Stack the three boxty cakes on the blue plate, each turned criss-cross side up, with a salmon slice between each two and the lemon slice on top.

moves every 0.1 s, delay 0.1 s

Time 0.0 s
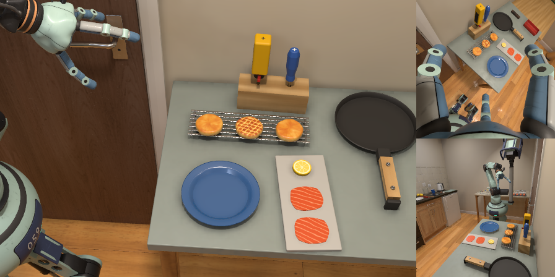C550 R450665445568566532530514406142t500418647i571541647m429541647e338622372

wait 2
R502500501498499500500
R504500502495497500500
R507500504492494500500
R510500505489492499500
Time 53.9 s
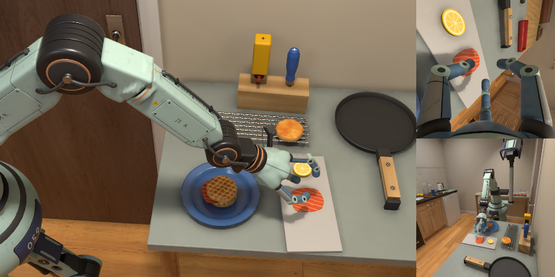C550 R557744419579561508545451425043t500470646i527515646m475514646e448645410

R507521499508505496500t500501501i499499501m499500501
R503516499503502498500
R501509500
hold
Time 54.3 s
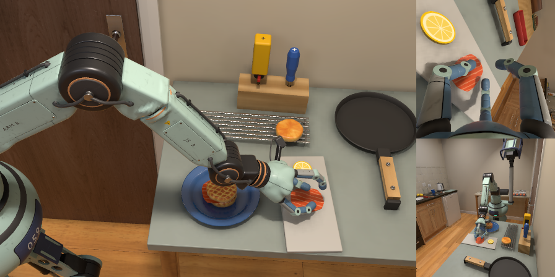C550 R560751418582556509537458417041t500472647i525514646m475514647e452650410

hold
hold
R499504500i499500500m501500500
R499508500
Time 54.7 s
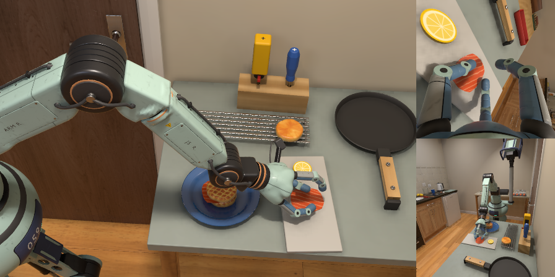C550 R560752418583556509537458417041t500472647i525514647m475514647e453651410

R499510500
R499510501t500502499i499499499m501499499
R499507501t500505498i495497498m506497498
R499507499t500503500i497498500m503498500
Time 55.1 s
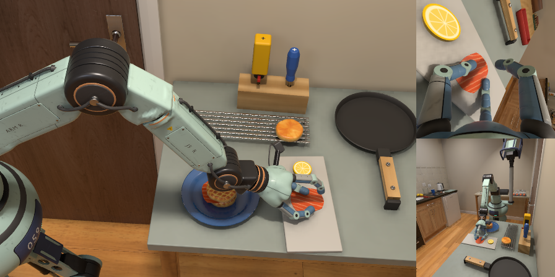C550 R559756419583555509537458417038t500474646i524514646m477515646e454653410

R499507499t500501500i497498499m503497499
Rt500501500i497498499m502497499
R500506499t500501500i496498499m503496499
hold
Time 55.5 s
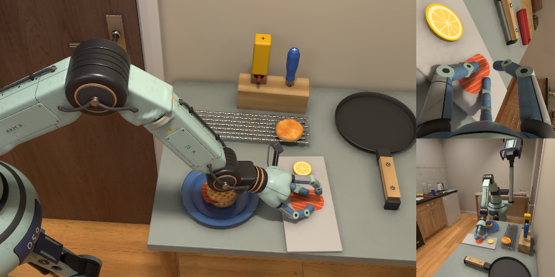C550 R559756419583555509537459417030t500478645i520512645m480514646e454653410

R500505498
Rt500499501i499499500
Rt500499501i499499500m501498500
Rt500502500i495497498m504496498
R500505499t500506499i491495496m509494496
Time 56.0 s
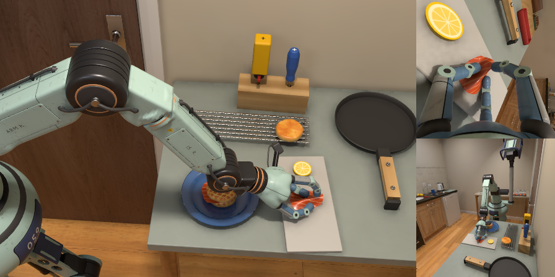C550 R559757419583555509537459417023t500481644i517510645m484511645e454653410

Rt500506498i490494495m509493495
R499504499t500505499m507495497
R499503499t500503499i495497498m505497498
R499503499i496498499m504498499
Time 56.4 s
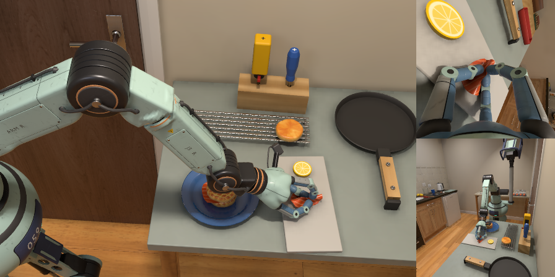C550 R559758419583555509537458417006t500488642i509505641m491505641e454654410

R499504499t500503500i496498499
R499504499
Rt500503500i496498498m505497498
Rt500503499i495497498
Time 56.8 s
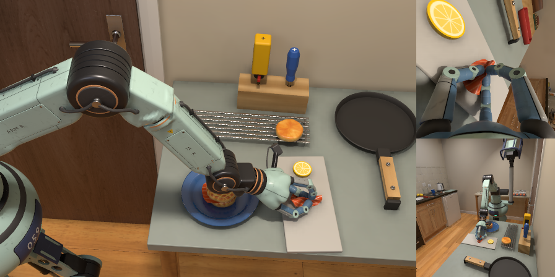C550 R559758419583555509537458417003t500490643i508504642m492505643e454654410

Rt500503499m506496498
hold
R499503498t500504499i494497497m506496497
R500502498
R500501499m507496497
R500500499t500505498i493496497
R500497500
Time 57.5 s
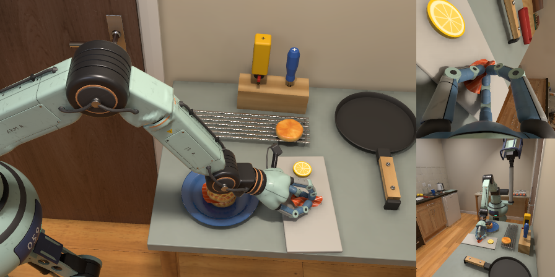C550 R559758418583555509537458417003t500490644i508504643m492505643e454653410

R500493500m508495496
R500483500t500506498i493496496
R499474500
R499473500t500507497
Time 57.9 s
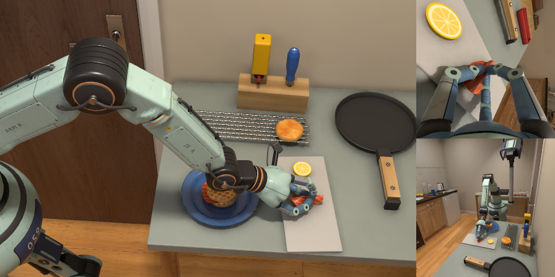C550 R559752418583556509537458417003t500489644i507504643m492505644e451648410

R500479500i492496496m509495495
R500488500
hold
Rt500507497
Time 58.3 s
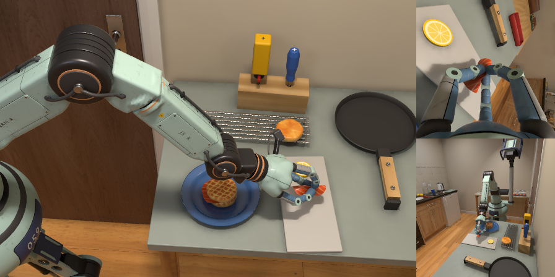C550 R558745418583556509537458417002t500490645i507504644m492505644e449645410

R501500500
hold
R500500500i492495495m509494495
hold
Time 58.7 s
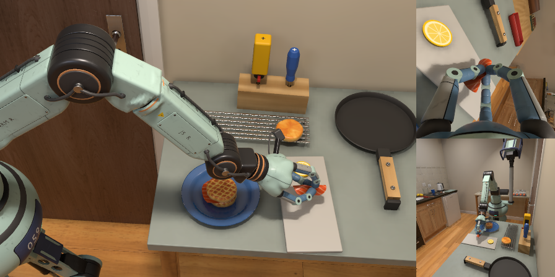C550 R559745418583556509537458417002t500490645i507504644m492505644e449645410

Rt500507496
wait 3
R494497502
R486493505500500501500
R474487508500500502500
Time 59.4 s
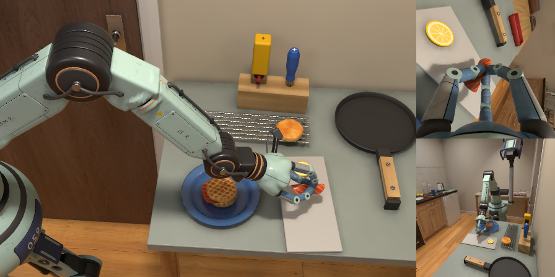C550 R557744419582556509537458417002t500490645i507504644m492505644e448644410

R463482510500500502500
R452479512500500503500
R445478515500500504500
R441479516500500504500
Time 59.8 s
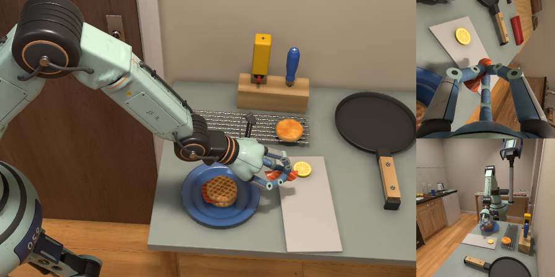C550 R539736424580559509539460417002t500490645i507504644m492505644e437632411

R442484515500500504500
R447492513500500504500
R454501511500500504500
R467509508
